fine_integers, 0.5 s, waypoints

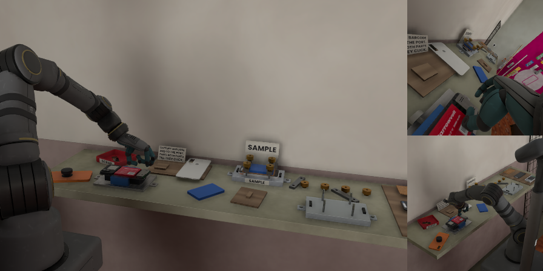R 501 -60 57, 12 -5 -99, -1 -100 5, 15, tips 14 20 90, 14 58 92, 6 37 62. Base. Camera -526 -501 512, 93 23 -30, 24 -97 2
50107,-6004,5666,30849,-154,1829,1518,1427,1985,9022,1414,5842,9151,566,3683,6189,0,0,0

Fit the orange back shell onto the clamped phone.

47323,12508,7132,30820,4209,6658,1551,1345,1894,8942,1411,5837,9155,568,3685,6201,-16,-1,0
